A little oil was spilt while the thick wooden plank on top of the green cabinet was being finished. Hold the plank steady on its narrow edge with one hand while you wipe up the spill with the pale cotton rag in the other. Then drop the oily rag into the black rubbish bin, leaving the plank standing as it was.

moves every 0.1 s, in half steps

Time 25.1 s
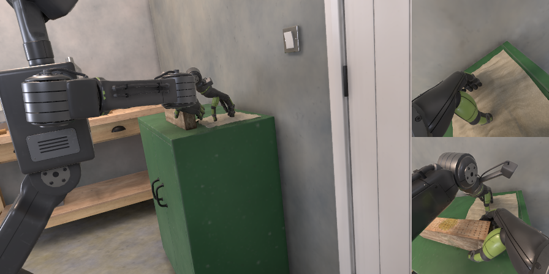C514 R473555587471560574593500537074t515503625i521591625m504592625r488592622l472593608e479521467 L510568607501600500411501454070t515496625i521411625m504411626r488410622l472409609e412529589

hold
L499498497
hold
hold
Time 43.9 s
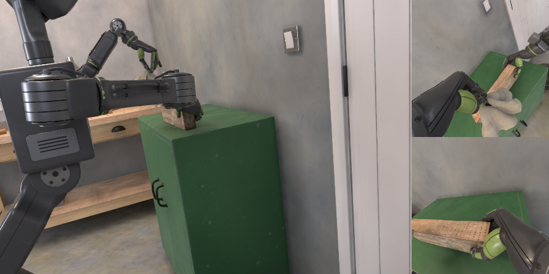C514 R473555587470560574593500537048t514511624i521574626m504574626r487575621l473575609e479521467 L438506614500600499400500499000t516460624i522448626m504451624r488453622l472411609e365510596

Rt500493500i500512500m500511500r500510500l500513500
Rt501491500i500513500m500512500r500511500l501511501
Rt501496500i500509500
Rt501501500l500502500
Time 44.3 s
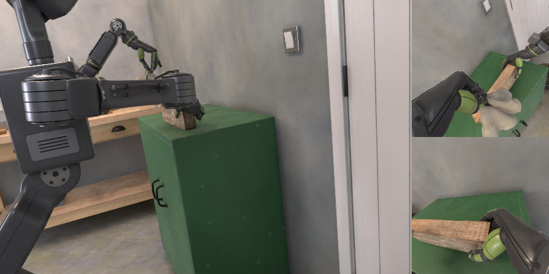C514 R473555587471560574593500537067t515504624i521586626m504586626r487586621l473587610e479521467 L438506614500600499400500499000t516460624i522448626m504451624r488453622l472411609e365510596

R500496489l499501499 L510498497502498501500e503498499
R506492474498498499500 L533496498502492501500e523498503
R515488457t500501500 L561496498501488498500e549498507
R523484438496496499500t500501500l500501500e537500450 L589498499501484498500e574498508
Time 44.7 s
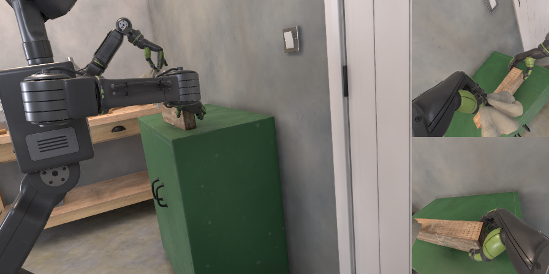C514 R475554581470561573593500538065t515507624i521586626m504587626r487586621l472588609e483520463 L447507615500600500400500492000t516460624i522448626m504451624r488453622l472411609e370509597

R528478425494494498500l500500501e543502435 L601498499500482500500e586496506
R532472414493496497500 L601498499500480500500
R534468410493498497500 L599506501501480498500
R532466409491498496500 L597520500501480498500
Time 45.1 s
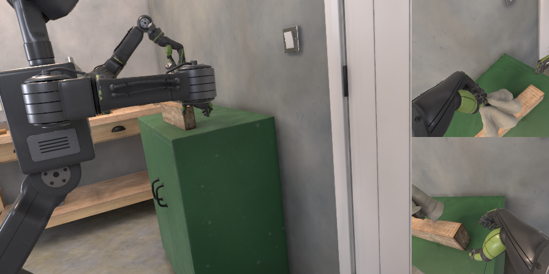C514 R482548562470566569592500540065t515507624i521586626m504587626r487586621l472588609e492517446 L470508615500600499403500477000t517460624i522448626m504452624r488453622l472411609e389508597

R531466411489498496500l500501500 L590536501501480498500
R534464410489498496500 L584556501503482499500
R535464411491498496500 L571572500501484498500
R535462411491500496500 L556584499501486498500
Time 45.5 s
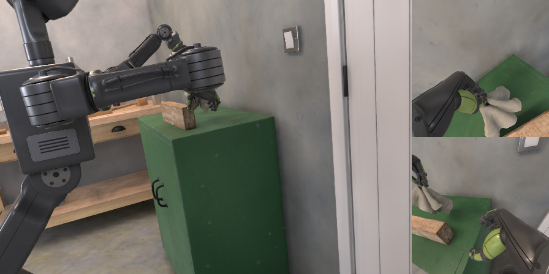C514 R490541542472572564591500540065t515507624i521586626m504587626r487586621l473588609e497508429 L488522616500600500407500464000t517460624i522448626m504452624r488453622l472411609e401512595

R535462411489500496500 L541592499501488498500
R534464410489498496500 L530596499501492498500e498536499
R534464410489500496500 L522598498501494498500e494534500
R535464413491500496500 L520596499501492498500
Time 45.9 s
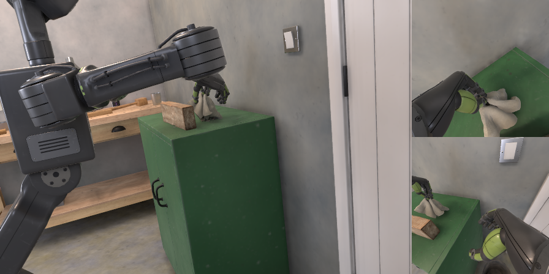C514 R498534523475577558592500540065t515507624i521586626m504587626r487586621l473588609e497500411 L494543616501600500409501459000t517460624i522448626m504452624r488453622l472411609e401520595

R533466416491500496500 L520594499500492500500
R529472428491500496500 L516580498500494500500
R521476442493498497500 L514564497501496498500
R515482457494498498500 L510548497501496498500
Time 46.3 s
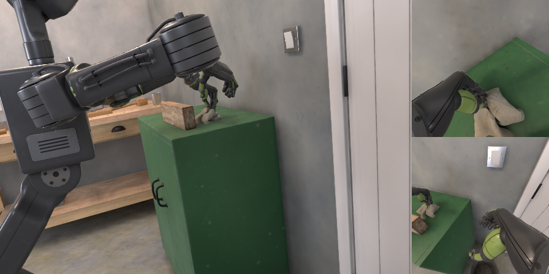C514 R503529509476581554591500541065t515507624i521586626m504587626r487586621l473588609e495497396 L498559616501600500411501455000t517460624i522448626m504452624r488453622l472411609e402527593

R509486471 L505530498
R503494486 L501510498
R500498494
hold
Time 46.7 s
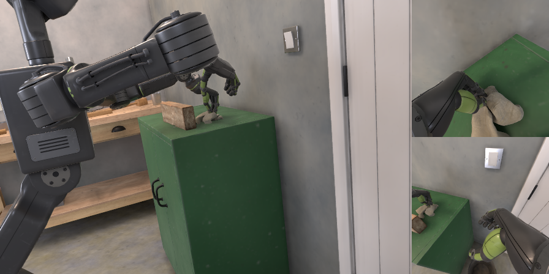C514 R505527506476582552591500541065t515507624i521587626m504587626r487586621l473588609e494496393 L499563616501600500411501454000t517460624i522448626m504452624r488453622l472411609e402528593

hold
hold
Lt503467482m501507496
L499494497t501480491i498510496m500497500r498490502l500499500
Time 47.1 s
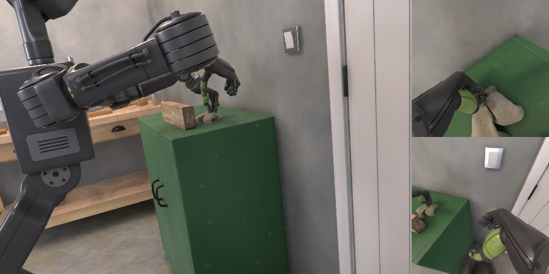C514 R505527506476582552591500541065t515507624i521587626m504587626r487586621l473588609e494496393 L499563616501600500411501454000t517460624i522448626m505451624r488453622l472411609e402528593

Lt499511501i499483502m499481503r498476503l500496499
L499494497t498536501i500465501m499463502r497460501l500496498
L499494497t499544501i499461499m500460500r499465499l501496498
L499492497t499531499i499476497m500475498r500478497l501498499
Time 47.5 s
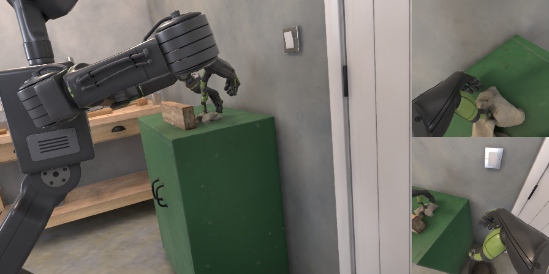C514 R505527506476582552591500541065t515507624i521586626m504587626r487586621l473588609e494496393 L499563616501600500411501454067t515494625i522412627m504412626r485412624l472406607e402528593

L497484497t500512499i499490498m500489499r501492498
L495474496r502496498
L493460497m500499500
L491446496
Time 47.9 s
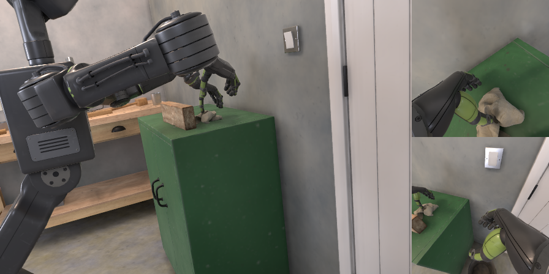C514 R505527506476582552591500541065t515507624i521587626m504587626r487586621l473588609e494496393 L498558616501600500411501454078t515500625i521407626m504407626r487407621l473406607e402527593

L488426497500502500500
L484412498
L467414497501504503500e491464507
L448426495e470466512
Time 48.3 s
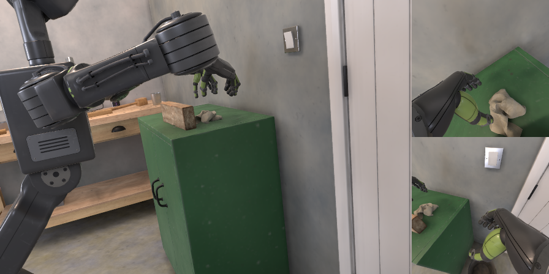C514 R505528506476582552591500541065t515507624i521587626m504587626r487586621l473588609e494496393 L492539616500600501410500456078t515500625i521407626m504407625r487406621l473406607e401520594

L429450495500502500500
L416474495498504499500
L409494496
L407502495499502502500
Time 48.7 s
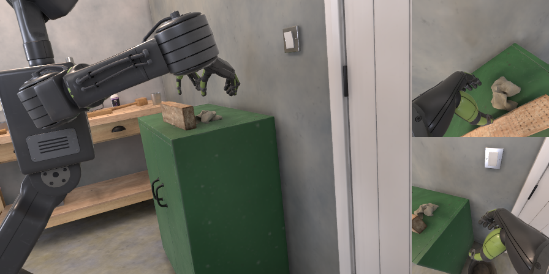C514 R505527506476582552591500541065t515507624i521587626m504587626r487586621l473588609e493496393 L474535616501600500409501458078t515500625i521407626m504407625r487406621l473406607e385517597

L419506494499502502500
L434504493
L448502495499502502500
L463500496
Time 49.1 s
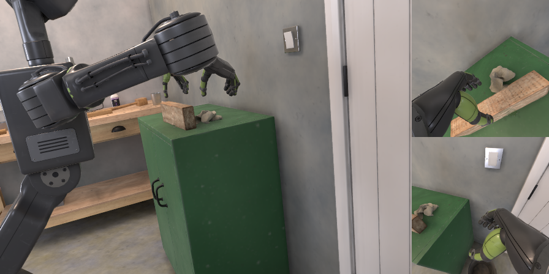C514 R505527506476582552591500541065t515507624i521586626m504587626r487586621l473588609e493496393 L461536615500600500409500459078t515500625i521407626m504407625r487406621l473406607e369515597

L482500497500502500500
hold
hold
L499496497
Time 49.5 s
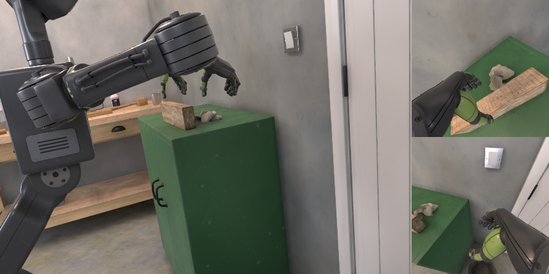C514 R505528506476582552591500541065t515507624i521586626m504587626r487586621l473588609e494496393 L459536615500600500409500460078t515500625i521407626m504407625r487406621l473406607e366515597

hold
hold
L496512500t500496500i500503500m500504500r500504500l500502501
L494530504
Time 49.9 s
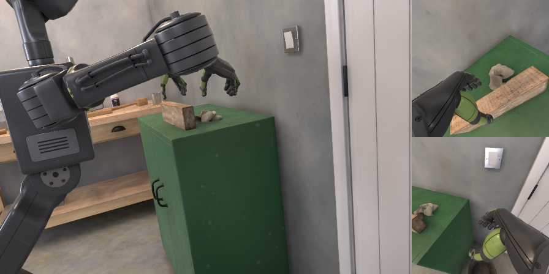C514 R505527506476582552591500541065t515507624i521586626m504587626r487586621l473588609e494496393 L459538615500600500409500460074t515498625i521408626m504409625r488408621l473407608e365515596

L493546506i500503500
L494556504t500493500i500503500m500502500
L495554502t500499500i500501500m500501500
L498544499t500494500i500502500m500502500
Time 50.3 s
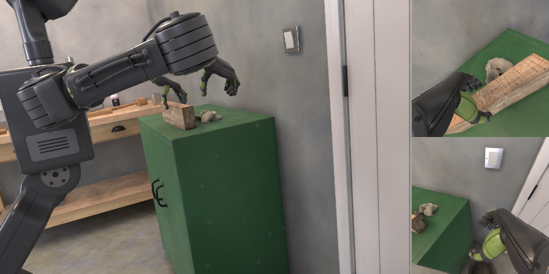C514 R505527506476582552591500541065t515507624i521586626m504587626r487586621l473588609e494496393 L458550617500600500409500460067t515493625i521411626m504411625r488410621l473408608e361514596

L499534497t500503500i500499500m500499500
L499524497m500499500
L499510497i500499500
hold
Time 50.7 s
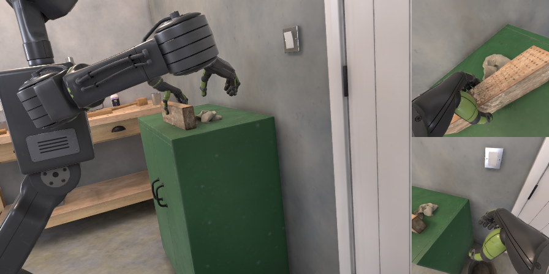C514 R505527506476582552591500541065t515507624i521587626m504587626r487586621l473588609e494496393 L458555617500600500409500459070t515495625i521411626m504411625r488410621l473408608e361515595

hold
Lt500495500i500504500m500506500r500507500l500506501
Lt500489500i500510500m500512500r500513500l500514501
Lt500489500i500510500m500512500r500512500l500513500
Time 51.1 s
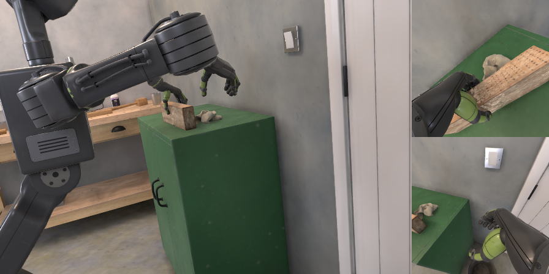C514 R505527506476582552591500541065t515507624i521587626m504587626r487586621l473588609e494496393 L458555617500600500409500459055t515489625i521417626m504419625r488419621l473419610e360515595

Lt500490500i500510500m500512500r500512500l500511500
Lt500491500i500512500m500512500r500512500l500510500
Lt500502500m500501500r500499500l500503500
Lt501487498i500504499m500502499r500502500l500499500
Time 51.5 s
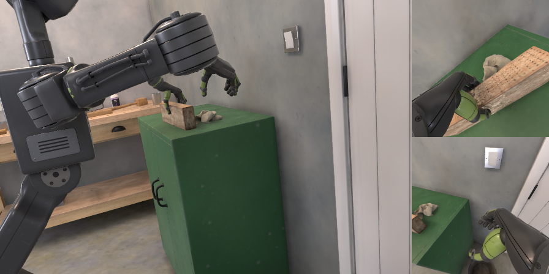C514 R505528506476582552591500541065t515507624i521587626m504587626r487586621l473588609e494496393 L458555617500600500408500460046t515487625i521427626m504426626r487426622l472427609e361515595

Lt502471493i500508497m500504497r500503499l500499500
Lt503461488i499515495m500508497r500505499l500502500
Lt502464489l500502500
Lt502463488i499520495m500513497r501506499
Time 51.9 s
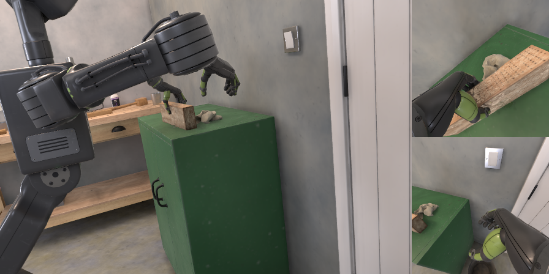C514 R505527506476582552591500541065t515507624i521586626m504587626r487586621l473588609e494496393 L458555617500600500408500460043t516483624i520425625m504425625r487425622l472425609e360515595

Ll501503500
Lm501513497
hold
hold
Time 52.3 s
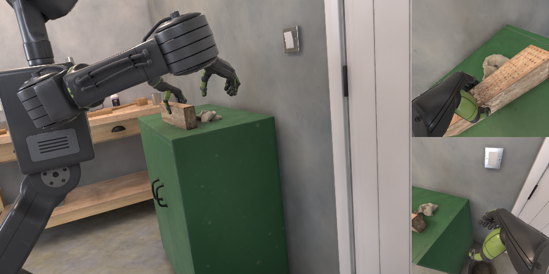C514 R505528506476582552591500541065t515507624i521586626m504587626r487586621l473588609e494496393 L458555617500600500408500460043t516483624i520425625m504425625r488425622l472426609e361515595

L497494497
L497490497
L499484497
L497476501
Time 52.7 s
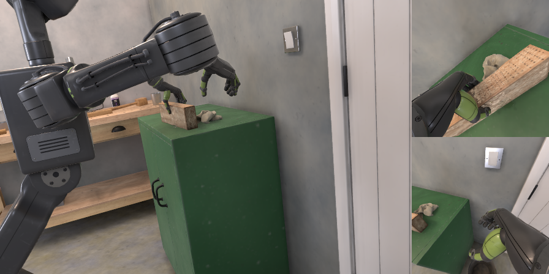C514 R505528506476582552591500541065t515507624i521586626m504587626r487586621l473588609e494496393 L458554617499600500408499460043t517483624i520425625m504425626r488426622l473427609e361515595

L494470515
L490470530
L485470548t499463488
L481476564500502500500
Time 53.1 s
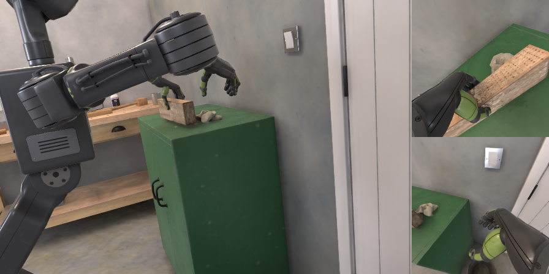C514 R505527506476582552591500541065t515507624i521587626m504587626r487586621l473588609e493496393 L456550626500600500408500460043t517483624i520425625m504426626r488426622l473427609e361514595

R499498497 L478484577
L475490585501502498500
L473490590503502499500
L473490588
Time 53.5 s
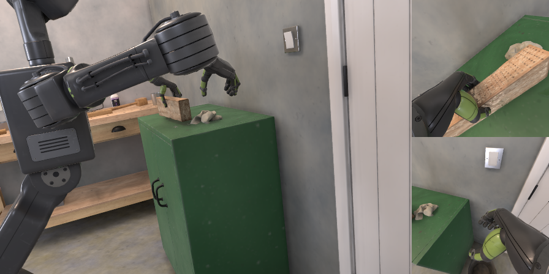C514 R505527506476582552591500541065t515507624i521586626m504587626r487586621l473588609e493496393 L451550643500600499408500461043t517483624i520425625m504426626r488426622l473427609e365516596

L476490581502502501500t498463488
L479490569e547504506
Re499490504 L482494555e544498502
L486498542
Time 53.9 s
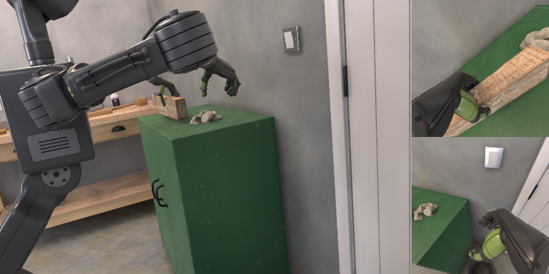C514 R505528506476582552591500541065t515507624i521587626m504587626r487586621l473588609e493496393 L446551660500600499407500463043t516483624i520425625m504426626r488426622l473427609e374517597

L490504524
L494508509
L498506499
L497504497
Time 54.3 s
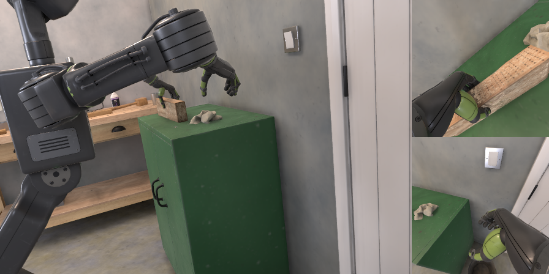C514 R505528506476582552591500541065t515507624i521587626m504587626r487586621l473588609e493495393 L446554663500600500407500463043t516483624i520425625m504426626r488426622l473427609e377518597

L498504495
L498502495t497463488i501520496
hold
hold
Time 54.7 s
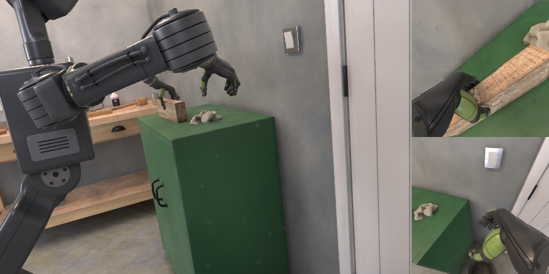C514 R505527506476582552591500541065t515507624i521587626m504587626r487586621l473588609e493495393 L446555663500600500407500462043t516483624i522425626m504425626r488426622l473426609e377519597

hold
L499492497
hold
hold
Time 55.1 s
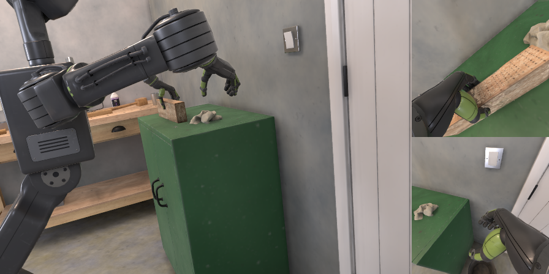C514 R505528506476582552591500541065t515507624i521587626m504587626r487586621l473588609e493495393 L446555663500600500407500462043t516483624i522426626m504426626r488426622l473426609e377519597

hold
L500490496
hold
hold
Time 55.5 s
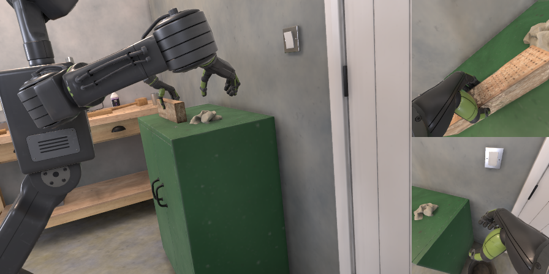C514 R505528506476582552591500541065t515507624i521586626m504587626r487586621l473588609e493495393 L446555663500600500407500462043t515483624i522426626m504426626r488426622l473426609e377519597

hold
hold
hold
hold
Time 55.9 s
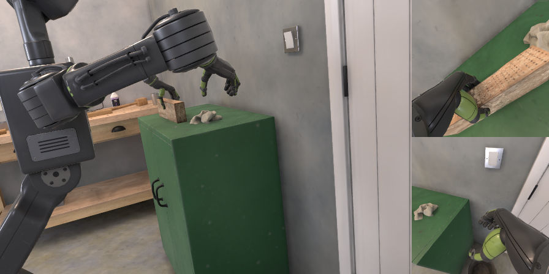C514 R505528506476582552591500541065t515507624i521586626m504587626r487586621l473588609e493495393 L446555663500600500407500463043t515483624i522426626m504426626r488426622l473426609e377519597

hold
hold
L497500497500506500500t499478495i499511498m500507498r500503499l500501500
L497502497502512501500t500498500i500501500m500501500r500501500l500501500
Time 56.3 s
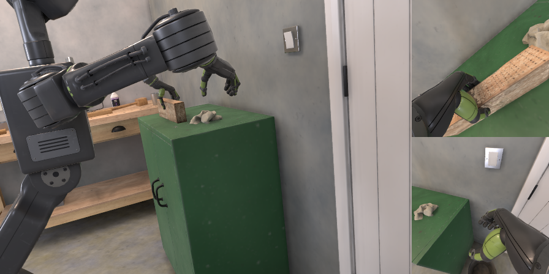C514 R505527506476582552591500541065t515507624i521586626m504587626r487586621l473588609e493495393 L446555663500600500406500465043t516484624i521425626m504425626r488426622l473426609e378519597

L498488493t500502500i500498500m500498500r500498500l500498500
L500470489500504500500t499504500i501497500m500496500r500495500l500496500
L501444486t499508499i500492499m500491499r500490500l500490500
L506428479500500500500t499513499i500486499m500488499r500487500l500485499
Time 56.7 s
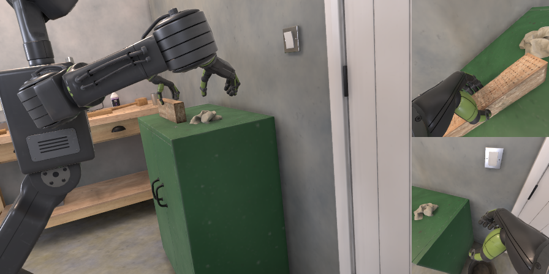C514 R505527506476582552591500541065t515507624i521587626m504587626r487586621l473588609e493495393 L446547661500600500405500468057t515490624i522419625m504418625r488418622l473418610e379517598

L523428464t500508500i499490500m500491500r500491500
L540438447500498500500t500503500i500496500
L556462436500496500500t500498500
L562484430500494500500t500498500i500501500
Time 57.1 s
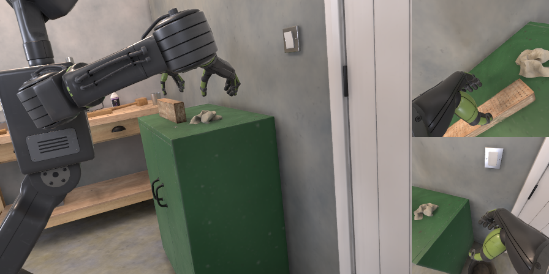C514 R505528506476582552591500541065t515507624i521587626m504587626r487586621l473588609e493495393 L456536650500600500406500466069t515496624i521412625m504412625r487411622l473409609e380515598

L566496427498494499500
L568498426498494499500
L568498426500494500500e526500500
L566498425500496500500
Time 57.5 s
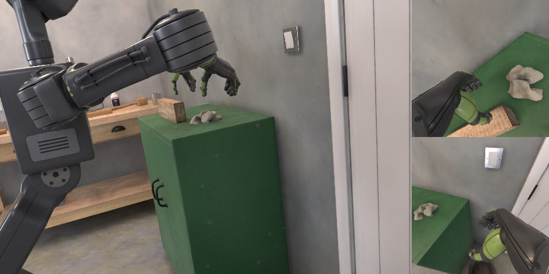C514 R505528506476582552591500541065t515507624i521586626m504587626r487586621l473588609e493495393 L469536636500600500408500461068t515495624i521412625m504412625r487411622l473409609e384516598

L566496427498496499500
L565500429498494499500
L565510429500494500500
L561522434500496500500
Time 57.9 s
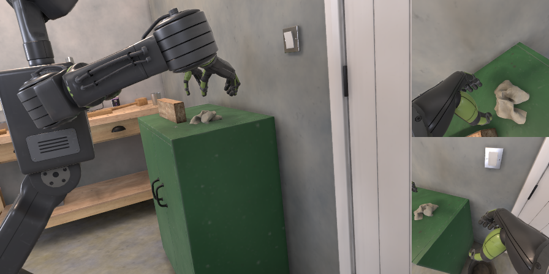C514 R505527506476582552591500541065t515507624i521586626m504587626r487586621l473588609e493495393 L486538619500600500410500457068t515495624i521412625m504412625r487411622l473409609e393517597

L540540453
L521552474501498498500
L506548490
L500534496500500500500
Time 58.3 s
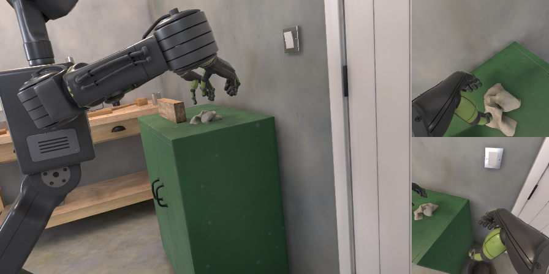C514 R505527506476582552591500541065t515507624i521586626m504587626r487586621l473588609e493495393 L490548614500600500410500456068t515495624i521412625m504412625r487411622l473409609e396522596

L497516497
L499502497
hold
hold
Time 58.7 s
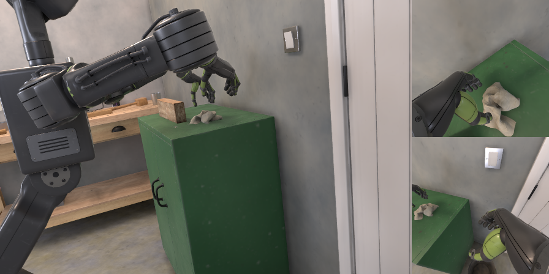C514 R505527506476582552591500541065t515507624i521587626m504587626r487586621l473588609e493495393 L490550614500600500410500456068t515495624i521412625m504412625r487411622l473409609e395523596

L499510497t500494500i500505500m500505500r500505500l500506501
L501526498l500507501
L501542498t500494500i500505500m500505500r500505500l500506500
L501550498t500495500i500505500m500505500r500505500l500504500
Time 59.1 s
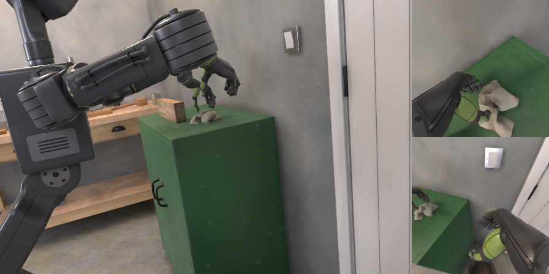C514 R505527506476582552591500541065t515507624i521587626m504587626r487586621l473588609e493495393 L491558615500600500410500456057t515489624i521417625m504417626r488417622l473417609e395525595

L501548498t500495500i500505500m500505500r500505500l500504500
L501540498t500496500i500505500m500505500r500505500l500505500e496510499
L499528497t500496500i500505500m500505500r500505500e498506499
L498516499t500496500i500505500m500506500r500505500l500504500e498504499
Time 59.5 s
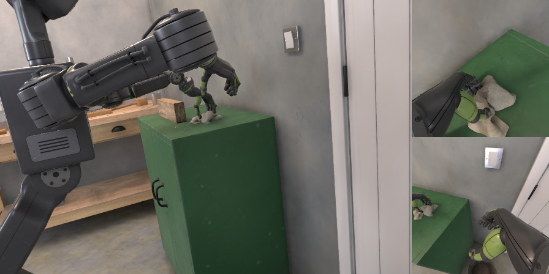C514 R505527506476582552591500541065t515507624i521587626m504587626r487586621l473588609e493495393 L491566615500600500410500456045t515484624i521424625m504424626r488423622l473422609e393527595

L499506497t500496500i500505500m500505500r500505500l500504500
L499500497t500496500i500505500m500506500r500505500l500504500
Lt500496500i500505500m500506500r500506500l500504500
Lt500496500i500505500m500506500r500506500l500504500
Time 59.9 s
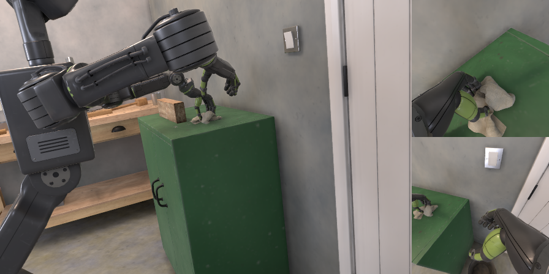C514 R505527506476582552591500541065t515507624i521586626m504587626r487586621l473588609e493495393 L491566615500600500410500456034t515480624i521429625m504431626r488430622l473427609e393527595

L499498497t500496500i500505500m500506500r500506500l500505500
Lt500496500i500505500m500506500r500506500l500505500
Lt500495500i500505500m500506500r500506500l500505500
Lt500495500i500506500m500506500r500506500l500505500
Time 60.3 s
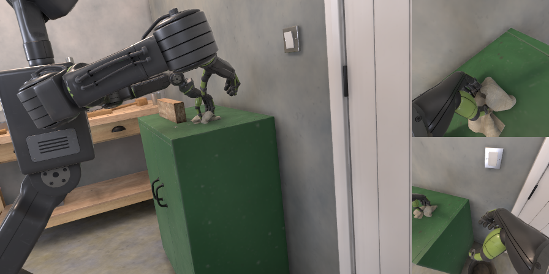C514 R505527506476582552591500541065t515507624i521587626m504587626r487586621l473588609e493495393 L491566615500600500410500456026t515477624i521434626m504437626r488437622l473433609e393527595

Lt500495500i500506500m500506499r500506500l500505500
Lt500494500i500506500m500507499r500506500l500505500
Lt500494500i500507500m500506500r500506500l500505500
Lt500493500i500508499m500505500r500506500l500505500
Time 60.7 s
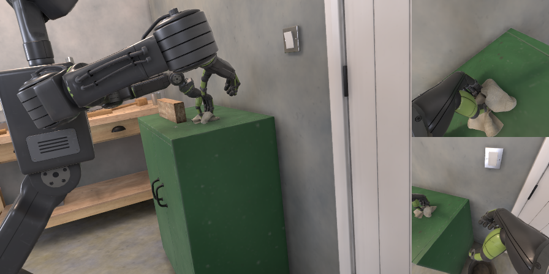C514 R505527506476582552591500541065t515507624i521586626m504587626r487586621l473588609e493495393 L491566615500600500410500456014t515472625i521440627m504445626r488445622l473440609e393527595

Lt500493500i500509499m500506500r500506500l500505500
Lt500492499i500509499m500506499r500506499l500505500
Lt500496499i499509499m500506499r500505499l500505500
Lt501494499m500504499l500506500
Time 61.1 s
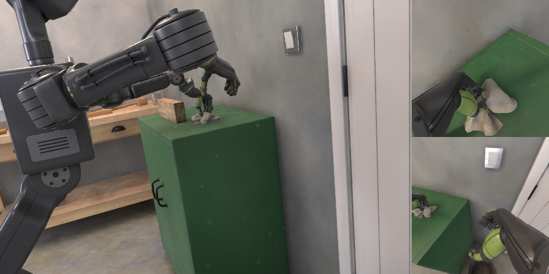C514 R505527506476582552591500541065t515507624i521587626m504587626r487586621l473588609e493495393 L491566615500600500410500456008t514471626i521446627m504449626r487452621l473446609e393527595

Lt502480494i499511495m501505497l500506500
Lt504465487i498516493m501508495
Lt506457480i498520490m501511494
hold
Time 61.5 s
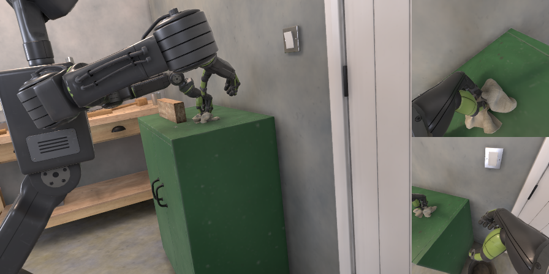C514 R505527506476582552591500541065t515507624i521586626m504587626r487586621l473588609e493495393 L491566615500600500410500456001t513466625i519450625m504450625r487453621l473451609e393527595

hold
Li499521490
Lm502512494
L495502496
